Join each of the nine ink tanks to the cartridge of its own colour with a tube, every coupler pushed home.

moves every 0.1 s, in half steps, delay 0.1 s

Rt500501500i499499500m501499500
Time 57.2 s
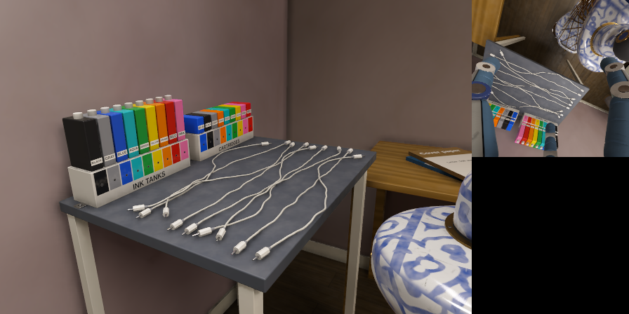C518 R595468429500600500441500419142t500418647i571541647m429541647e606441357

Ri496497501m504497501
Rt500520506i482490506m518490506
Rt500526507i482490505m518490505
Rt500526506i482490504m518490504
Rt500530501i482490502m518490502
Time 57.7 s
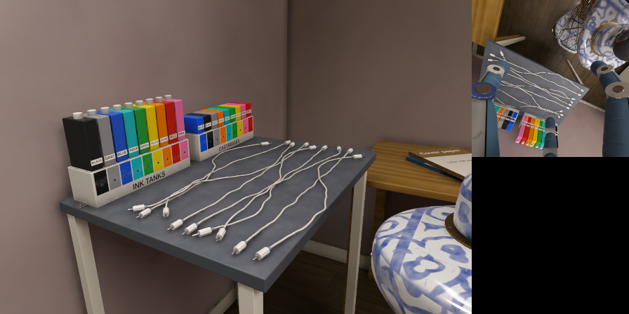C518 R595468429500600500441500419108t500440653i555531652m445531652e606441357

Rt500533496i482490500m518490500
Rt500533493i482490499m518490499
Rt500531488i485491498m515491498
Rt500529484i488493497m512493497
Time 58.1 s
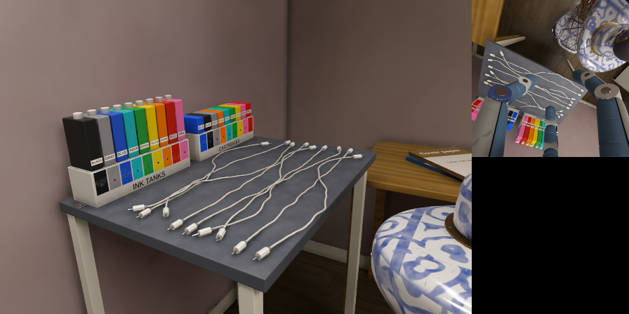C518 R595468429500600500441500419056t500475650i536521652m464521652e606441357

Rt500527482i491495497m509495497
Rt500523479i493496497m507496497
Rt500519480i495497497m505497497
Rt500515482
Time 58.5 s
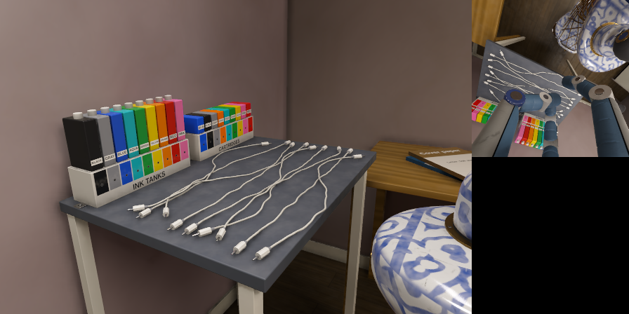C518 R595468429500600500441500419027t500511629i523513649m477513649e606441357

Rt500510481 B501496500
Rt500506490 B504487500
Rt500502494 B509474500
Rt500500496 B513462500
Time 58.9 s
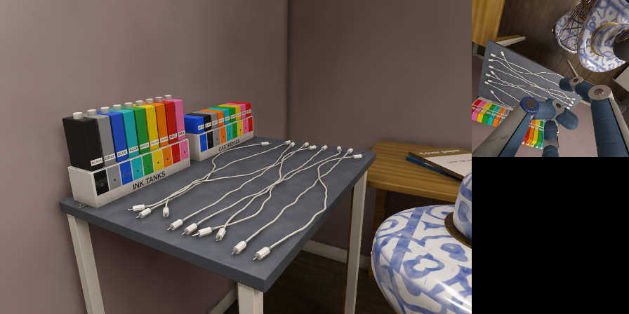C518 R596467432500600501441501419033t500528606i520512647m480512647e608441362

B516452500
Rt500500496 B518445500
Rt500500497 B520441500
B521440501
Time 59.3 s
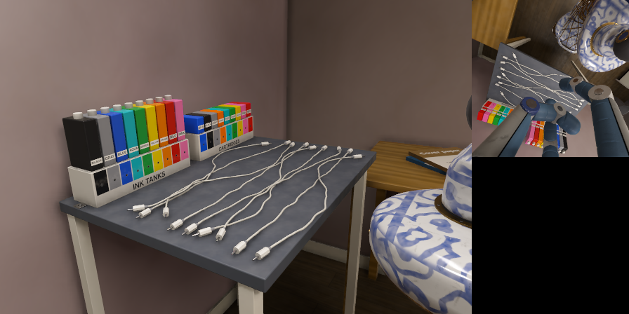C518 R603467454500600500441500419033t500528601i520512647m480512647e615441385

B520442501
B517448500
B515456500
Rt500500501 B512466500
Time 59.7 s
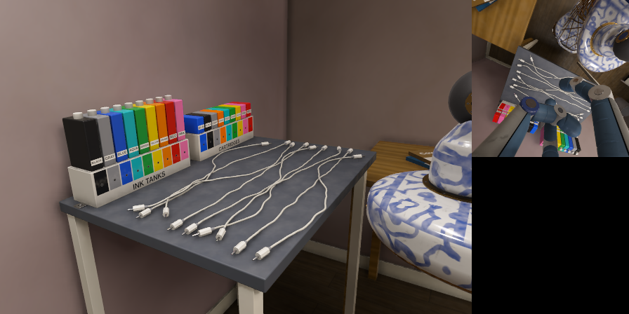C518 R611468478500600500441500419033t500528599i520511647m480512647e622441408

Rt500500502 B507478500
B503490500
Rt500501502
hold
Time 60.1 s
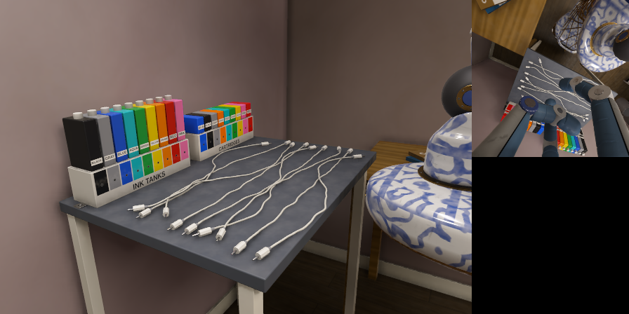C518 R613468486500600500441500419033t500528601i520511647m480512647e624441414

hold
hold
hold
hold
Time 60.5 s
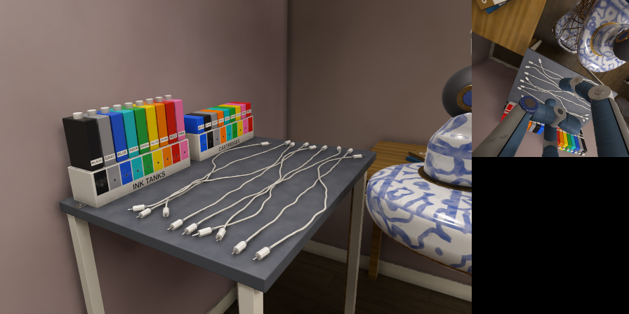C518 R613468486500600500442500419034t500529602i520511647m480512647e624441414

hold
R485518511497514501500
R467534523497528503500
R460540529496534505500
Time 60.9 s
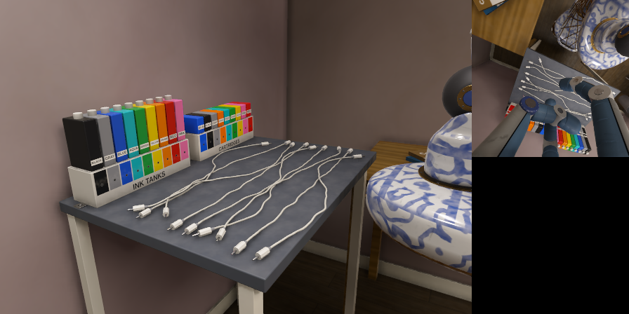C518 R609471488499600499434499425034t500529602i520511647m480512647e622441415

R463538526495536507500
R467538523495538507500
R466536525495538507500
R466536525497538507500
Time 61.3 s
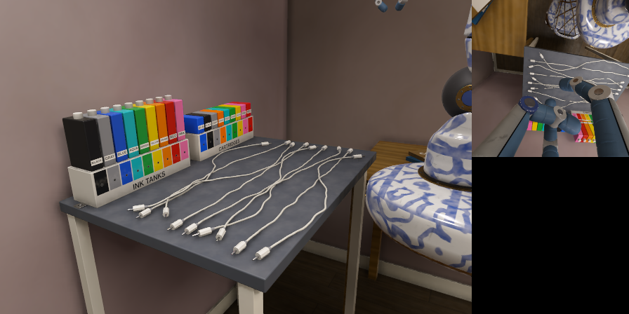C518 R601479493494600496416493446034t500529602i520511647m480512647e617440419

R467536523497540507500
R467536523497538507500
R467536523497538507500
R466536525500538506500
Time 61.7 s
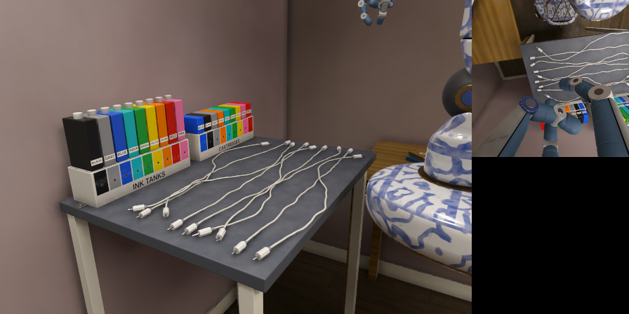C518 R595486498489599496406488469034t500529602i520511647m480512647e615440422

R467536523500538506500
R465536522501538509500
R465536522501538509500
R467536521501538509500
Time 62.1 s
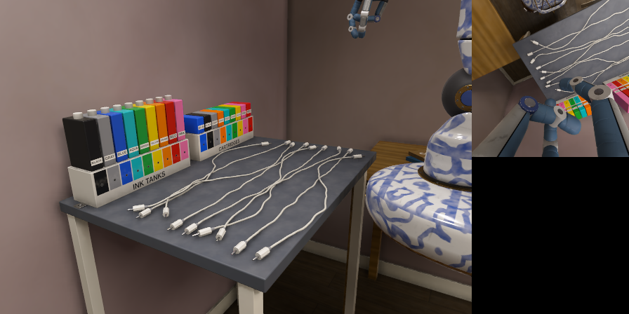C518 R587494503482598499402482497033t500529602i520511647m480512647e612441424

R467536523501538507500
R467536523503538508500
R465536522503538508500
R465536522503538508500
